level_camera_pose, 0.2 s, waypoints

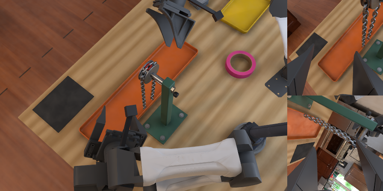R 59 705 493, -37 47 -80, 33 -74 -58, 75. L -89 702 284, -19 52 83, 89 44 -8, 75. Camera 940, -4 90 43, 100 4 0
R515676373463547420533426442075 L478676321481552583589544492075

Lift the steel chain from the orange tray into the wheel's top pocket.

done
